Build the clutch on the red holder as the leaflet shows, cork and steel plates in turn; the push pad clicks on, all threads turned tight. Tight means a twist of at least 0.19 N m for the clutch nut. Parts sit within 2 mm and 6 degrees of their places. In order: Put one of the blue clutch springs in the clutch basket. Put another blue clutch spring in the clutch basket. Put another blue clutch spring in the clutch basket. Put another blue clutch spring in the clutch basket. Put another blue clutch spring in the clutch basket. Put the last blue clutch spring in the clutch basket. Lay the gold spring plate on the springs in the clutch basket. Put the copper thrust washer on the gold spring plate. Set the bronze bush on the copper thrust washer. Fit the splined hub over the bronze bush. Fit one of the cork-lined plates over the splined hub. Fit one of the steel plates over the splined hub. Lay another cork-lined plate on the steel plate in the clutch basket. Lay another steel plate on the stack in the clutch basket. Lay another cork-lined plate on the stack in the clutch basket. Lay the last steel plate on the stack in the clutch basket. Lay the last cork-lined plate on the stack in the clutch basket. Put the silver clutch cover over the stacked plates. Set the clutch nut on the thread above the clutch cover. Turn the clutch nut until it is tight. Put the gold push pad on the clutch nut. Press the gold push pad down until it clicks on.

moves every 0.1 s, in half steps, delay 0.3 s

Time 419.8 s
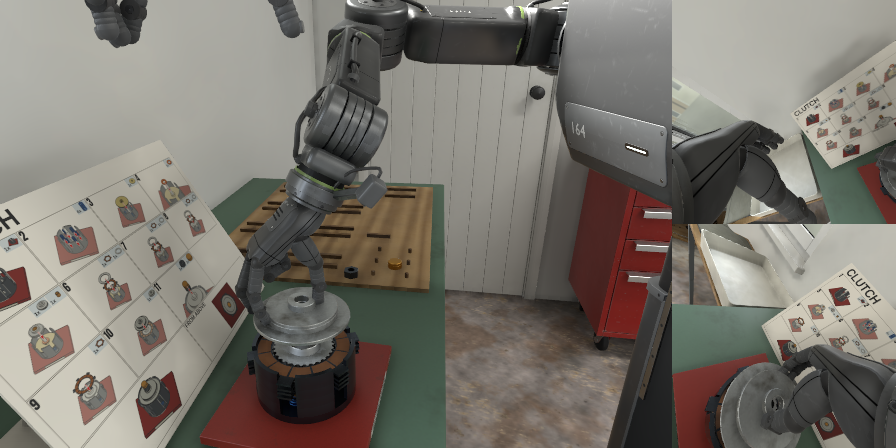C523 R483567358513599503406513469049t513509605i520571605m505571605r492536547l482536542e513497436 L479495324500600500600500506081t513510603i518411604m503410605r489410602l476412586e563459280

R502522502
hold
Rt502529494m500485497
hold
hold
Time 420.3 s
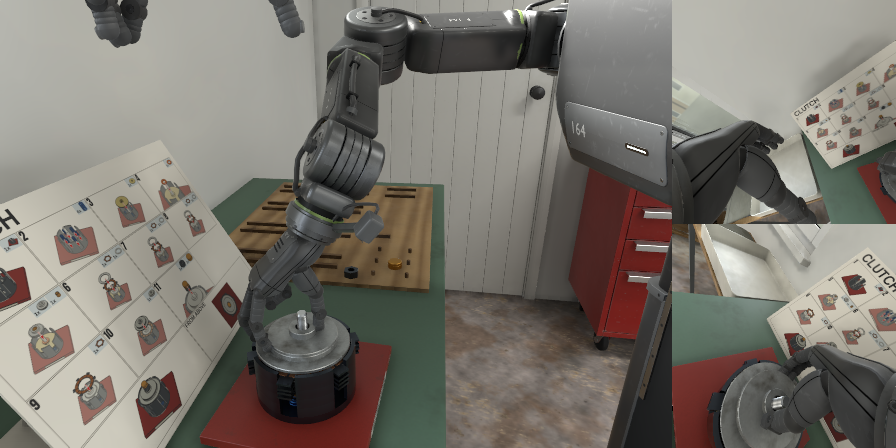C523 R483575357513599503406514469049t513509605i520571605m505571604r492536547l482536542e513501434 L479495324500600500600500506081t513510603i518411604m503410605r489410602l476412586e563459280

Rt501515499i499492500m500493499
Rt500501500i501500500m501500500
Rt500499500i500501500m500501500
Rt500499500i500502500m500502500
Rt500499500i499502500m500502500
Rt500498500i500503500m500503500
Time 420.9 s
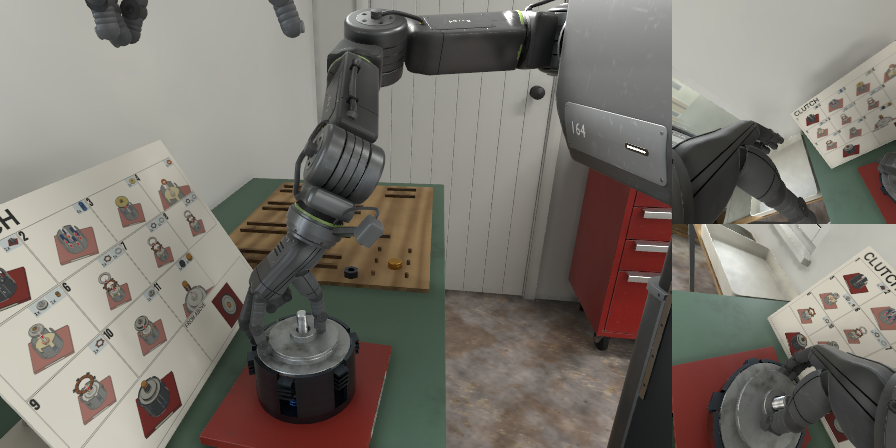C523 R483576357513599503406514469052t513507605i521572606m505572605r492536547l482536542e513502434 L479495324500600500600500506081t513510603i518411604m503410605r489410602l476412586e563459280

Rt500493499i500506500m500506500r500500502l500499503
R502500504t500495499i500504500m500504500r500499503
Ri500501500m500501501r500498504l501498504
Rr500499505l500499502
Rt500501500m500499500l501498503
Rr500500503
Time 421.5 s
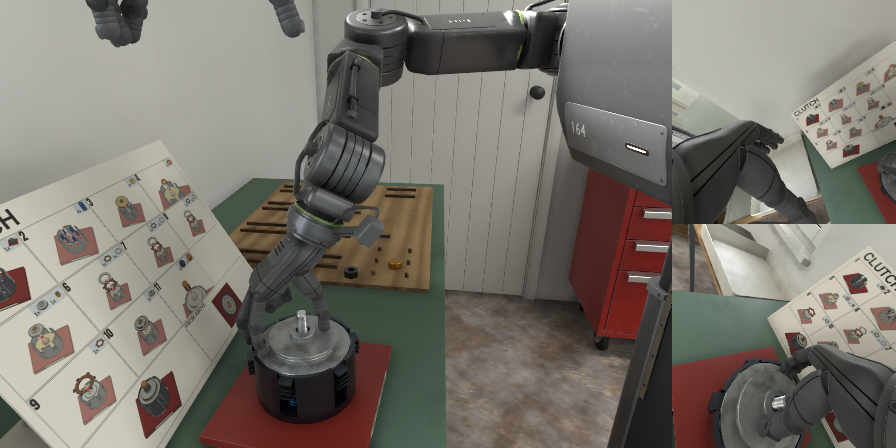C523 R483576357513599503406514469064t513502605i520578606m505578605r492535549l481535545e513502434 L479495324500600500600500506081t513510603i518411604m503410605r489410602l476412586e563459280

Rl501499502
Rr500500501
R502492502
R502480502l500501501
R502458502
R502436502
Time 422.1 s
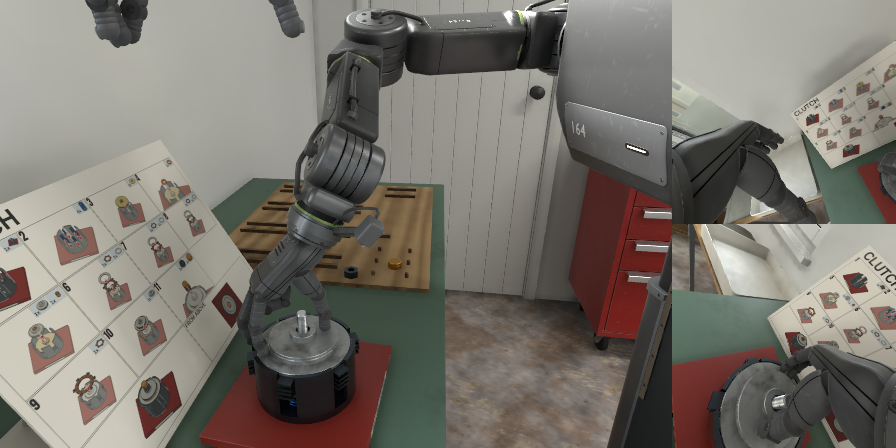C523 R483576358513599503406514469063t513502604i520577606m505577605r492534555l483532549e513502434 L479495324500600500600500506081t513510603i518411604m503410605r489410602l476412586e563459280

R502426502
R504434502
R502452502e502472504
Re502480500
hold
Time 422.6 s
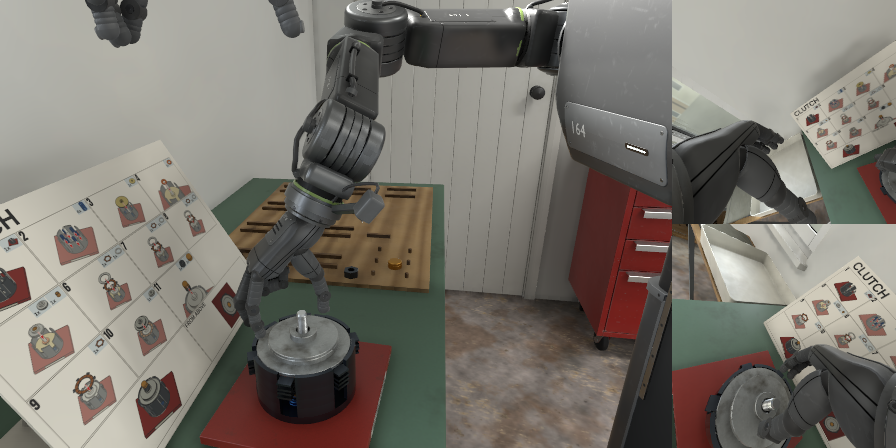C523 R483570358513599503406514469062t513502604i520577606m505577605r492534555l482533550e513498435 L479495324500600500600500506081t513510603i518411604m503410605r489410602l476412586e563459280

hold
hold
hold
Ri499500500m500499500
Rt500497500i498503500m499490499
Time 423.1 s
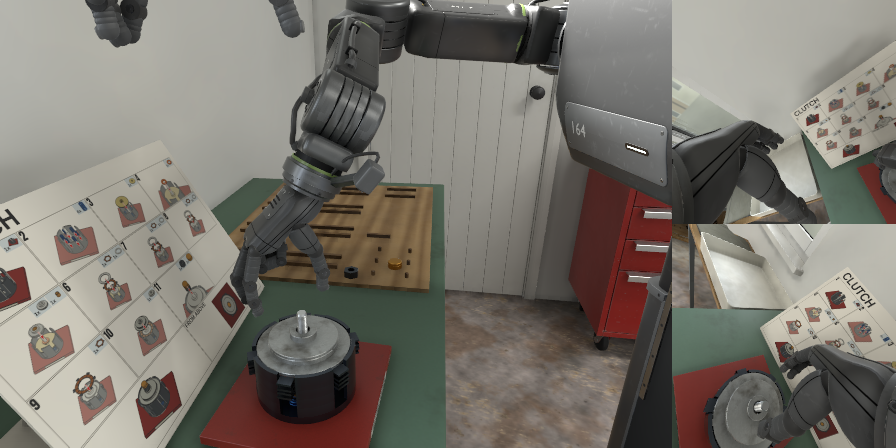C523 R483562357513599503406514469062t513502604i520577606m505577605r492534555l482533550e513494436 L479495324500600500600500506081t513510603i518411604m503410605r489410602l476412586e563459280

Rt500493500i496508500m499473486
Rt500490499i494510498m500464467
Rt500491499i495507498m501474463
Rm501488474
Ri499503499
Rm500499496
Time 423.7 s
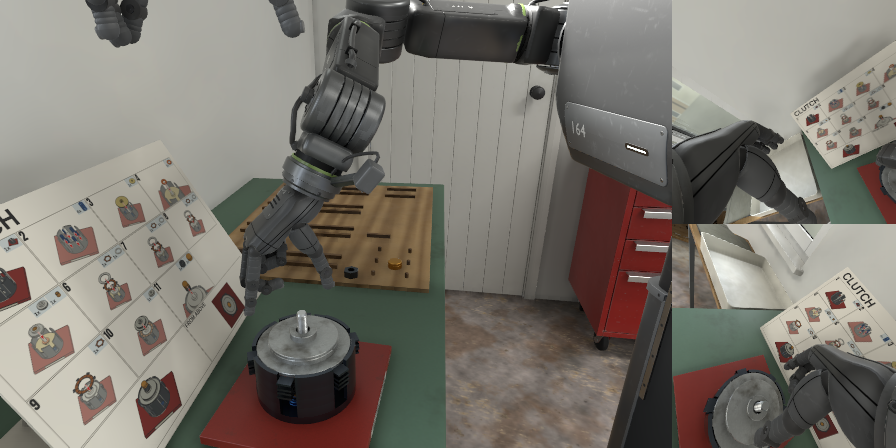C523 R483562358513599503406514469059t513495604i516586605m504548589r492534555l482533550e513494436 L479495324500600500600500506081t513510603i518411604m503410605r489410602l476412586e563459280

hold
R505498510500498500500
R507498524498494500500
R513498553498488502500t500505501i499495501
R522498589498480504500t500511501i499489501
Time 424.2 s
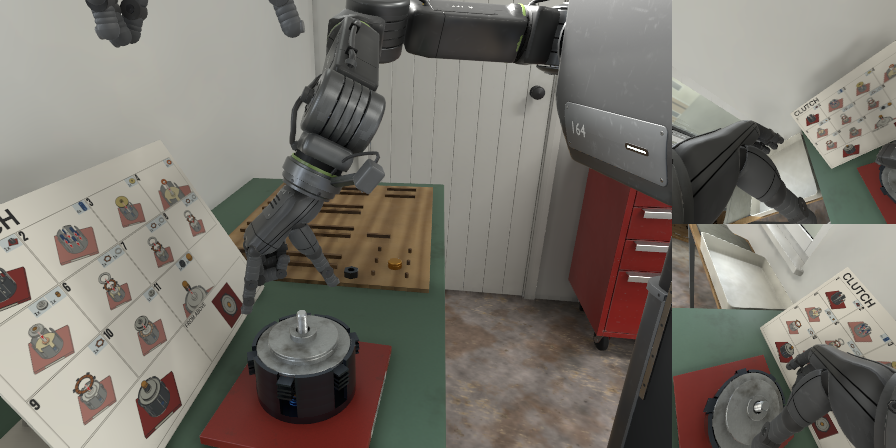C523 R483562358513599503406514469060t512490603i513588604m505536563r492534555l482533550e513494436 L479495324500600500600500506081t513510603i518411604m503410605r489410602l476412586e563459280

R530500620498472506500t500513501i500489501
R535504642499466508500t500512500i500488500e527490651
R538512652496464506500t500511500i500488500e542496660
R540522654496464506500t500512500i500488500e556502663
R540534654496464506500t500505500i500497500e568514654
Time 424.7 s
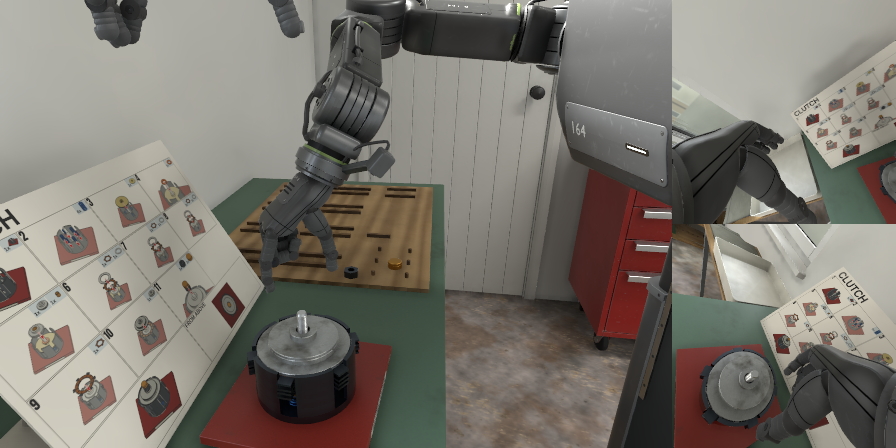C523 R485562368511599503409512461045t513500605i512578605m505536563r492534555l482533550e514493448 L479495324500600500600500506081t513510603i518411604m503410605r489410602l476412586e563459280

R540546652496464506500t501514498i501488498m500500498r500500499l500500499e579524647
R537556648496464506500t500501500i500497500m500500499r500500501l500500501e587524635
R537564646496464504500i500499500l500500501e592530619
R535570638496466504500t500498501m500500501e597542608
R534572632494468504500e600552598
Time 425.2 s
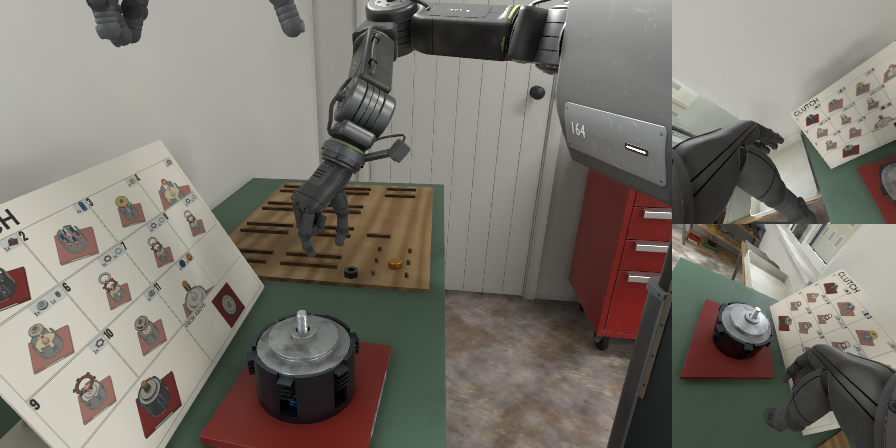C523 R492568400504600503422505438018t513518604i513561605m505536562r492534555l482533549e524494479 L479495324500600500600500506081t513510603i518411604m503410605r489410602l476412586e563459280

R529564612496474504500t500501500e591554574
R522550589496480504500e569536552
R514534559498486504500e544522529
R508518532500492502500e521510513
Re506504504
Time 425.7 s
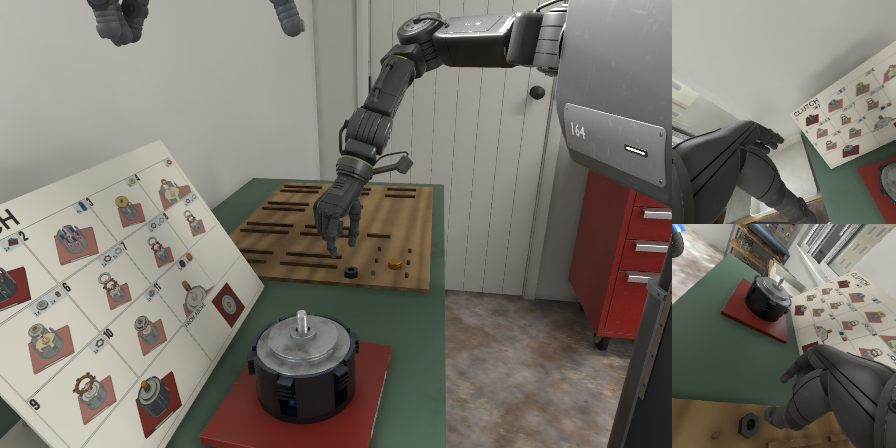C523 R498581426501600500437501423021t513516605i513563605m505536562r492534556l482533551e543502501 L479495325500600500600500506081t513510603i518411604m503410605r489410602l476412586e563459280

hold
hold
hold
hold
hold
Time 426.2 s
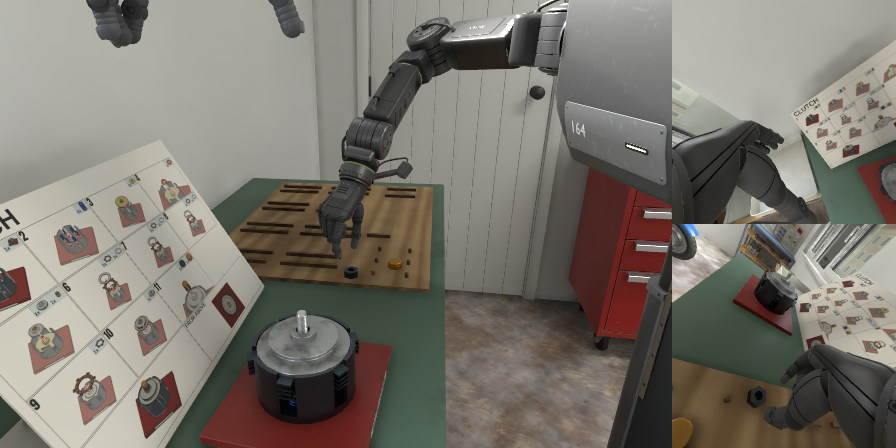C523 R499584431500600500440500420021t513516605i513563605m505536562r492534556l482533551e549505505 L479495325500600500600500506081t513510603i518411604m503410605r489410602l476412586e563459280

hold
R502500496
hold
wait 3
R506506498
R508514494
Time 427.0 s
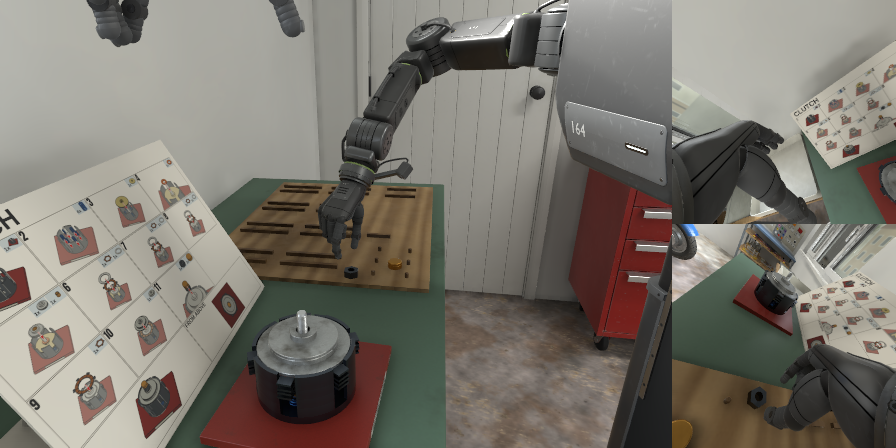C523 R499585431500600500440500420021t513516605i513563605m505536562r492534556l482533551e549505505 L479495325500600500600500506081t513510603i518411604m503410605r489410602l476412586e563459280

R511528491
R513538489
R513544491
R510540493
R506530496
R504520498
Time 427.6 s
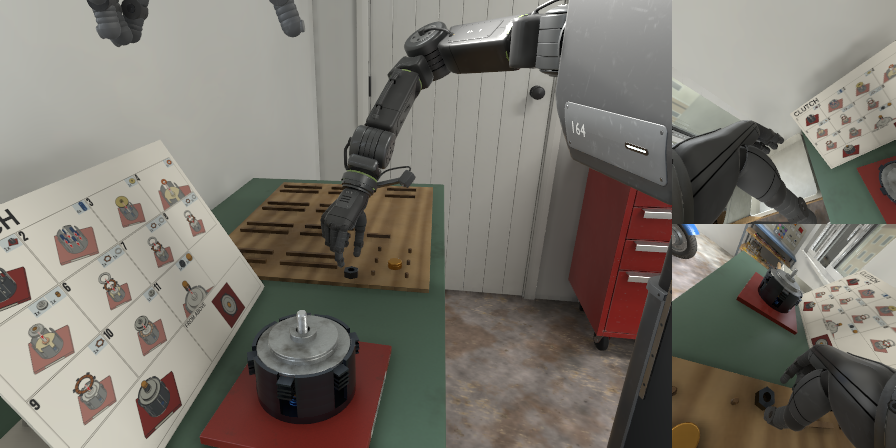C523 R500588430500600500440500420021t513516605i513563605m505536562r492534556l482533551e548507504 L479495325500600500600500506081t513510603i518411604m503410605r489410602l476412586e563459280

hold
hold
R502502500
Rt500503500i500498500
Rt500505500i500496500
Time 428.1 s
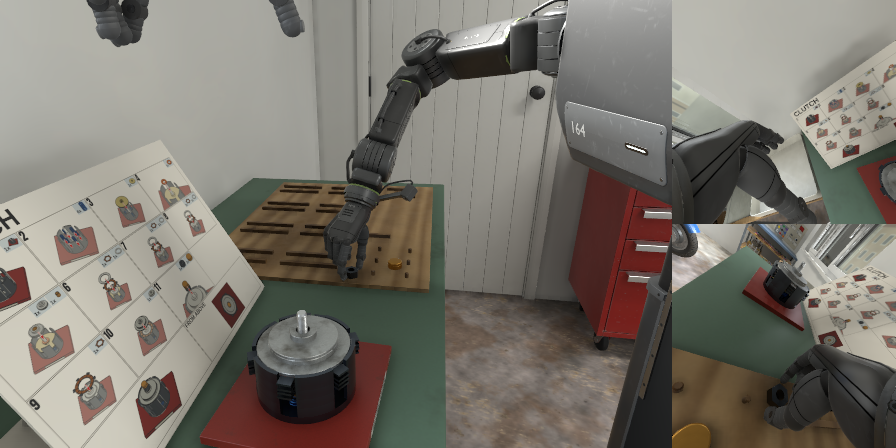C523 R501594429500600500440500420021t513516605i513563605m505536562r492534556l482533551e547510503 L479495325500600500600500506081t513510603i518411604m503410605r489410602l476412586e563459280

Rt500505500i500496500
Rt500505500i500496500
Rt500505500i500496500
Rt500505500i500496500
Rt500505500i500496500
Rt500503499i500497499r500500499l500500499
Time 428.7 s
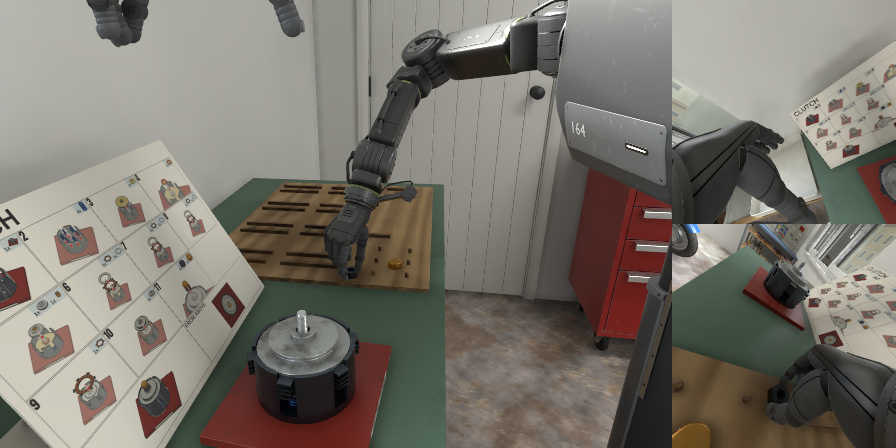C523 R501594429500600500440500420014t513521605i513559605m505536562r492534556l482533551e547511503 L479495325500600500600500506081t513510603i518411604m503410605r489410602l476412586e563459280

Rt500507498i501492498m500500498r500500498l500500498
Rt501512496i502488496m500500497r500500497
Rl501500498
Rt501512496i501488497m500500497r500500498l501500498
Rr500500498
Rm500500497r500500498l500500498
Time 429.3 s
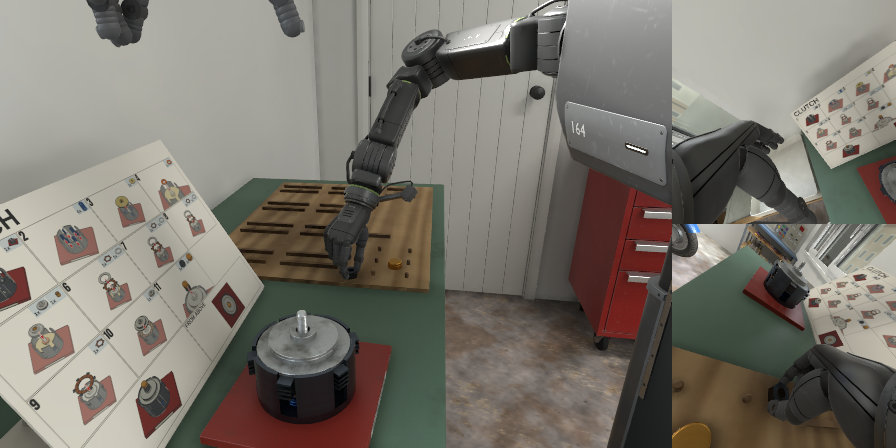C523 R501594429500600500440500420010t513524605i513556605m505536560r492534554l482533549e547511503 L479495325500600500600500506081t513510603i518411604m503410605r489410602l476412586e563459280

hold
Rm500500497r500500498l500500498
hold
R502498500m500500498r500500498l500500498
R502492500
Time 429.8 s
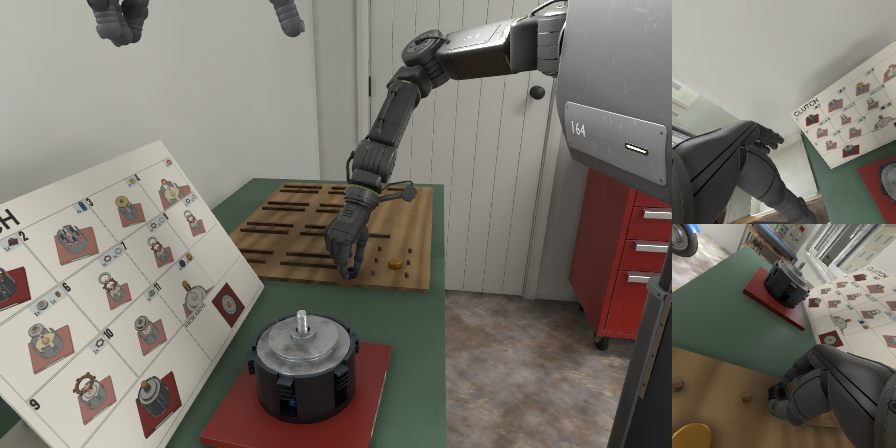C523 R501594429500600500440500420009t513525604i512556605m505536556r492534551l482533546e547511503 L479495325500600500600500506081t513510603i518411604m503410605r489410602l476412586e563459280

R502482498
R502460494500498500500m500501499r499501499l500501499
R499440486
R494422462500494500500e481460491
R488416433500488500500
R482416401500482500500t500511497r500501499l500501499
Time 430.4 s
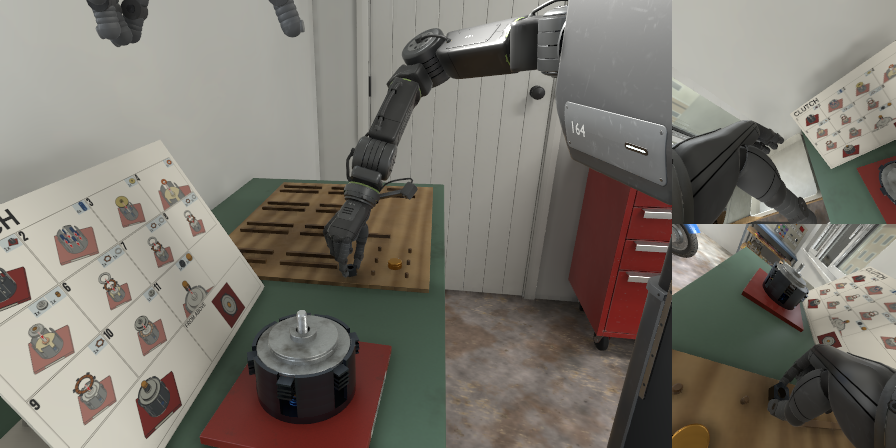C523 R501593429500600500440500420009t513525604i512556605m505537554r492534549l482533544e547510503 L479495325500600500600500506081t513510603i518411604m503410605r489410602l476412586e563459280

R476422377500478500500
R473428363500476500500
R471434356500474500500e405460394
R471440352500474500500e408464381
R470448348500474502500e416472373
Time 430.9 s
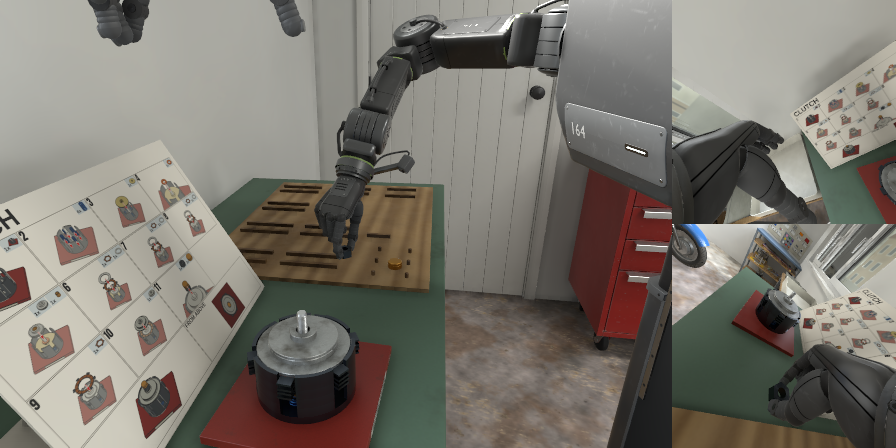C523 R498577416500600500447500415010t513525604i512556605m505537553r491535547l482535543e539502498 L479495325500600500600500506081t513510603i518411604m503410605r489410602l476412586e563459280

R470460346500474502500e426484366
R470470346498474502500e435498362
R470480348498474500500e447510365
R473486357498474500500e458522366
R479492383498480500500
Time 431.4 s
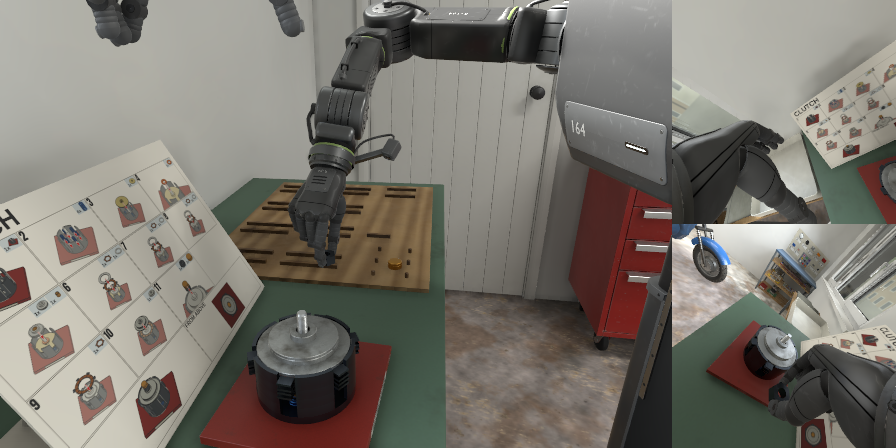C523 R492566387500600501463501407010t512524604i512556605m505537553r492535547l482535542e522496475 L479495324500600500600500506081t513510603i518411604m503410605r489410602l476412586e563458280

R485496415498484502500
R493498450
hold
hold
hold
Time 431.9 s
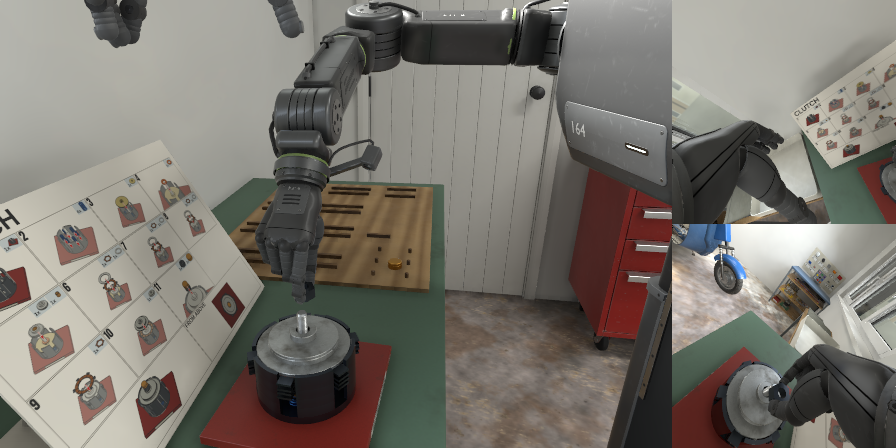C523 R487564361501600501478501403010t512524604i512556605m505537553r492535547l482535542e514498452 L479495324500600500600500506081t513510603i518411604m503410605r489410602l476412586e563458280

hold
hold
hold
hold
R500498506
hold
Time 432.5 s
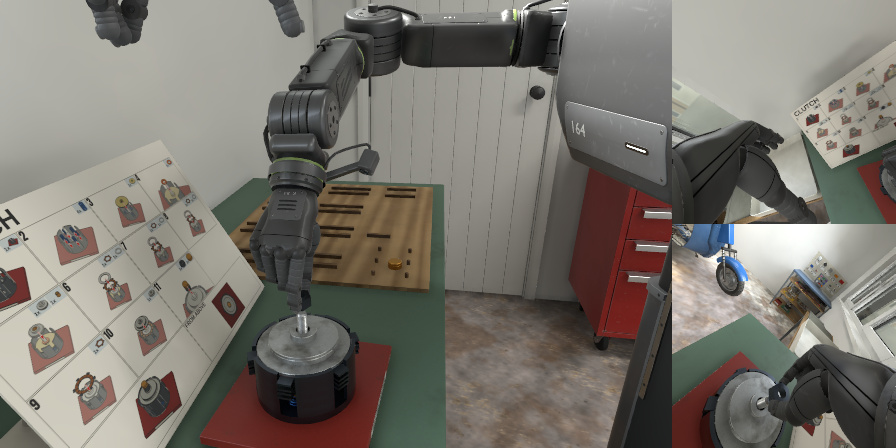C523 R486564358500600500480500402010t512524604i512556605m505537553r492535547l482535542e513500449 L479495324500600500600500506081t513510603i518411604m503410605r489410602l476412586e563458280

hold
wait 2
R504502504498500500500
R504504504
R506510504496500500500
R506514504
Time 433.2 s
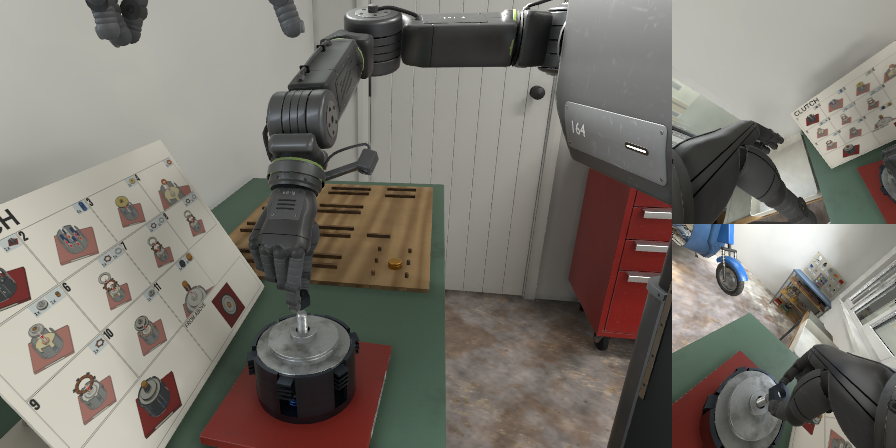C523 R486564359500600500480500402010t512524604i512556605m505537553r491535547l482535542e513500449 L479495324500600500600500506081t513510603i518411604m503410605r489410602l476412586e563459280

R506518504
R504518504
R502514504
R502510502
R502504502
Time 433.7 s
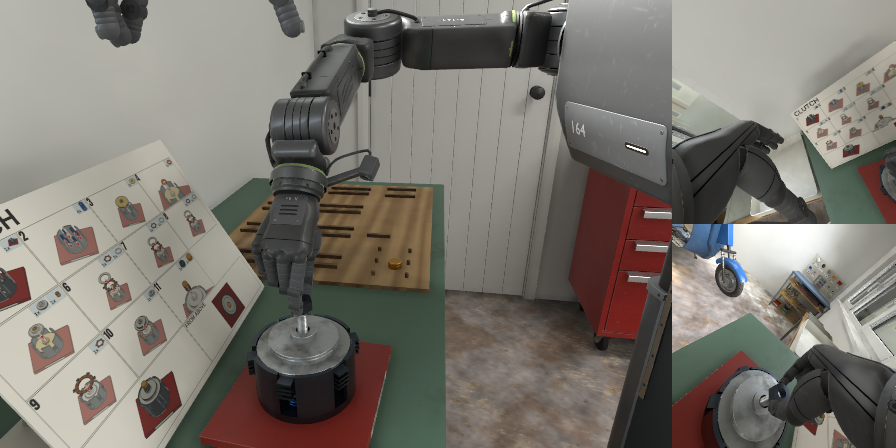C523 R487566359500600499480499402010t512524604i512556605m505537553r491535547l482535542e513501450 L479495324500600500600500506081t513510603i518411604m503410605r489410602l476412586e563459280

hold
hold
R502502502
R502504502
R502510502
R502514502
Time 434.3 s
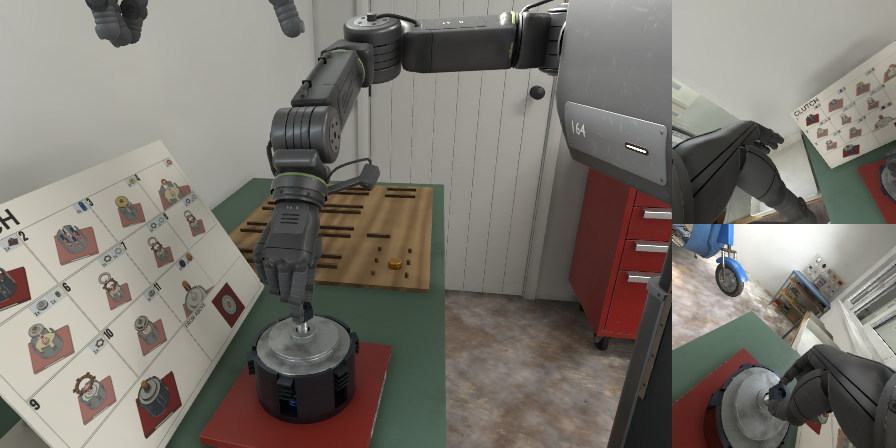C523 R487568359500600499480499402010t512524604i512556605m505537553r491535547l482535542e513503450 L479495324500600500600500506081t513510603i518411604m503410605r489410602l476412586e563459280

R504516502
R504514502
hold
hold
hold
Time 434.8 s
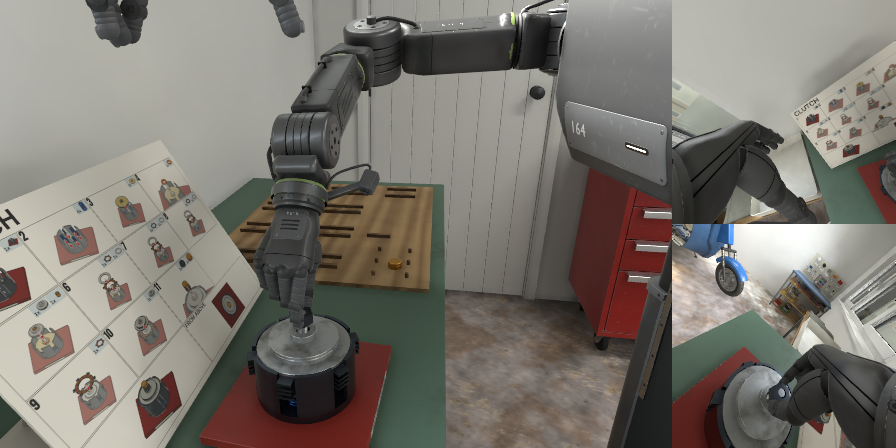C523 R487570359500600499480499402010t512524604i512556605m505537553r491535547l482535542e513504450 L479495324500600500600500506081t513510603i518411604m503410605r489410602l476412586e563459280

Rt501508498i502491497r500501500
Rt500503499i500497499r500501500
Rt500499500i500501500r500499500
Rt500499500i500501500r500499500
Rt500498500i500502500
Rt500498500i500502500
Rt500494500i500505500m500500501r500500501l500500501
Rt500489500i500510500m500499505r500498502l500499503
Rt500484500i500515500m500499506r500499505l500498505
Rt500484500i500514500m500499506l500499503
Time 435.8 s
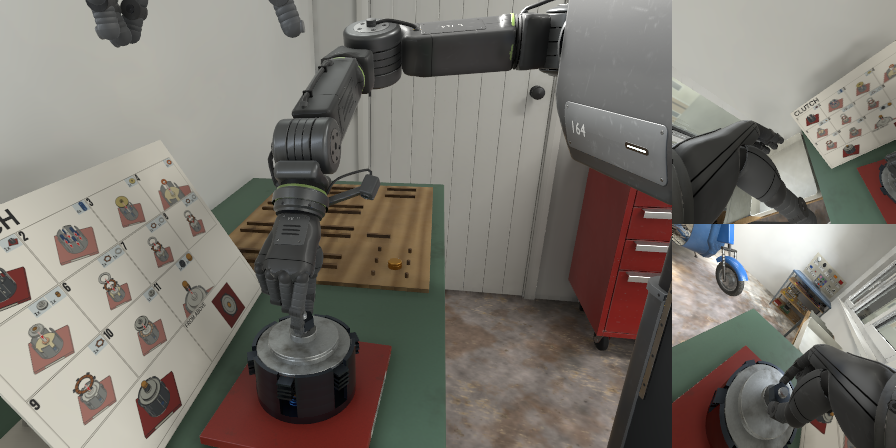C523 R487571359500600499480499402014t512522604i512559605m505537553r492535547l482535542e513505450 L479495324500600500600500506081t513510603i518411604m503410605r489410602l476412586e563459280

Rm500500504r500500503
Rm500500503r500500502l501500501
hold
Rr500500502l500500501
Rl500500501
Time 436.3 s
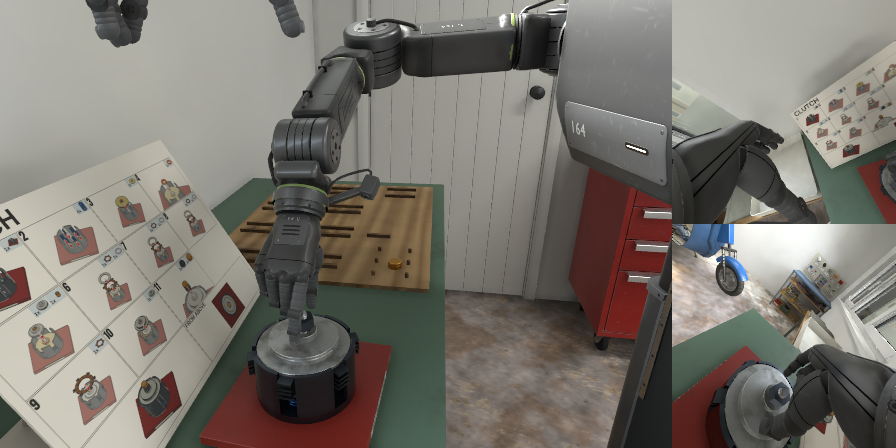C523 R487571359500600499480499402041t512503604i512577605m505536560r492534552l481534547e513505450 L479495324500600500600500506081t513510603i518411604m503410605r489410602l476412586e563459280

Rr500500502l500500501
Rl500500501
R502500500502500500500l500500501
R502500498504500500500
R500500496506500498500
R500500496510500497500l501499501
R500502494512500497500
R500502494512500497500
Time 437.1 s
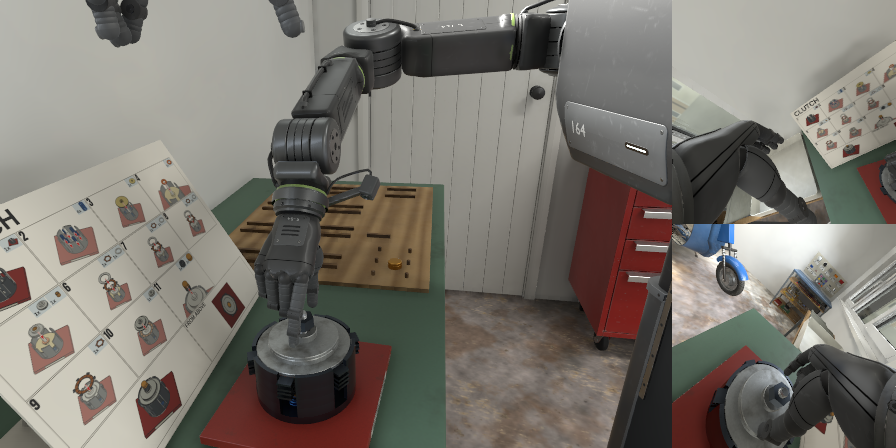C523 R487572359500600499480499402043t512501604i512577605m505536562r492534555l482533549e513504449 L479495324500600500600500506081t513510603i518411604m503410605r489410602l476412586e563459280

R500502492512500499500
R500502492512500499500e498490468
R501502492514500499500
R500502494514500497500
R500502492512500497500
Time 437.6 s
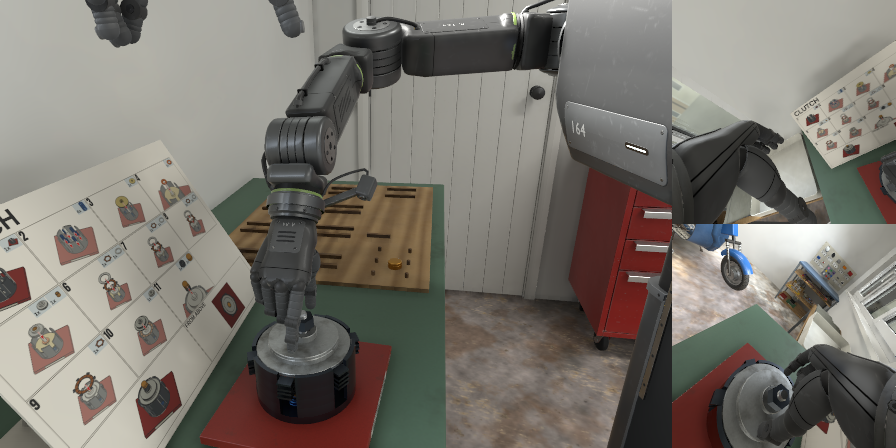C523 R486572358502600506480506402043t512501604i512577605m505536562r492534556l482532550e513504445 L479495324500600500600500506081t513510603i518411604m503410605r489410602l476412586e563458280

R498502492512500497500
R494502492512500497500
R487502491510500499500
R477500487
R469500482504500500500
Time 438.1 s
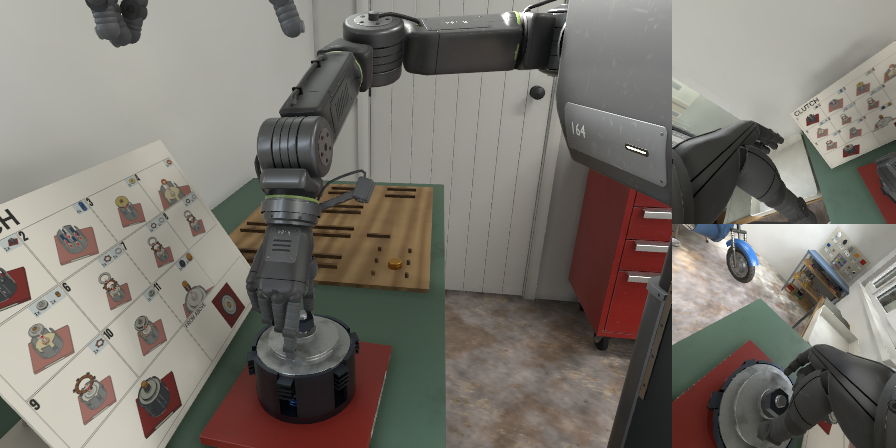C523 R486573356503599514480515403043t512501604i512577605m505536562r492534556l482532550e513502438 L479495324500600500600500506081t513510603i518411604m503410605r489410602l476412586e563459280

R470498472
R476498465
R486498467
R492498472
R499500484
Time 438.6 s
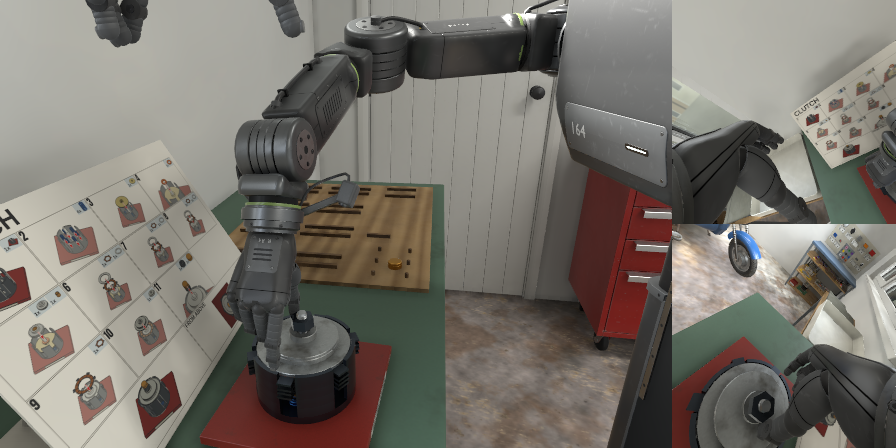C523 R481573353505598520480521404043t512501604i512577605m505536562r492534556l482532550e513505431 L479495324500600500600500506081t513510603i518411604m503410605r489410602l476412586e563459280

hold
R502498498t501500500
hold
hold
hold
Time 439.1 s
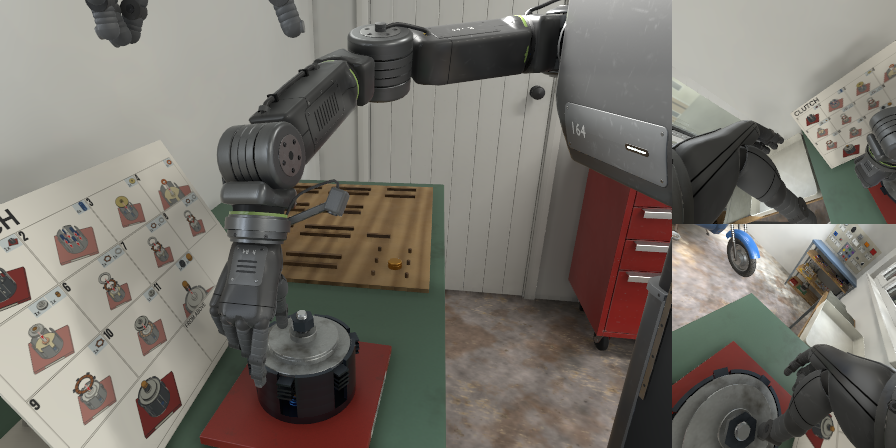C523 R479573348505598520480521404044t512501604i512577605m505536562r492534556l482532550e514507425 L479495324500600500600500506081t513510603i518411604m503410605r489410602l476412586e563459280

R511498521
R522500537
R535500542
R544500533
R549498511
R547498489t505498500
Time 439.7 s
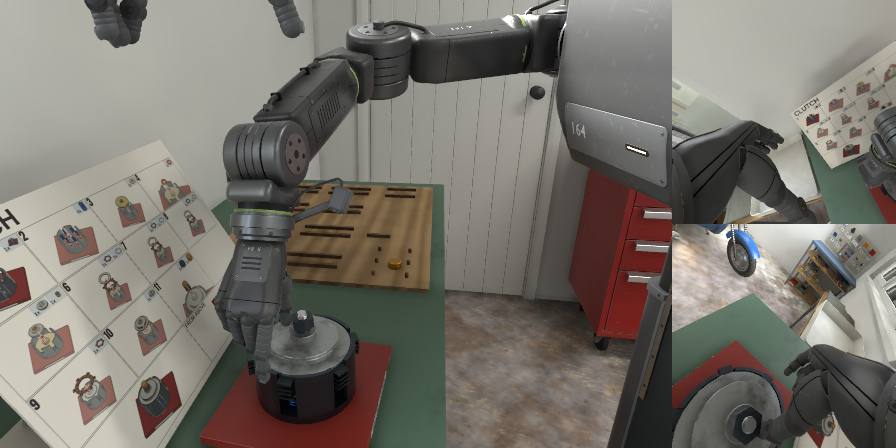C523 R480573350504598520480521404042t511502604i512577605m505536562r492534556l482532550e514506427 L479495324500600500600500506081t513510603i518411604m503410605r489410602l476412586e563459280

R534498468t507501501
R515498455t507503501
R489500459t505506501
R470500470t501507501
R460500495t498507501e505534478
